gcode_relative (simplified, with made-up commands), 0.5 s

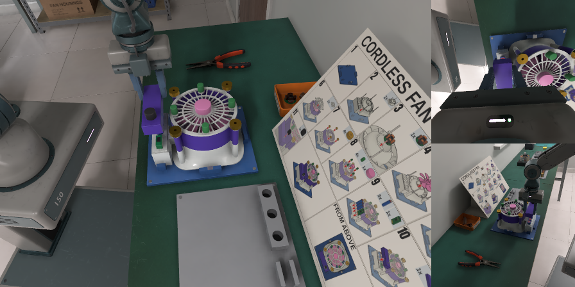R 399 115 137, 0 0 -100, 98 22 0, 37. Camera 605 -335 542, -10 61 -78, 99 10 -5

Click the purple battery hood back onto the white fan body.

G91 G1 X0.4 Y-1.3 Z-28.6 A0.1 B0.2 C0.0 S0.0
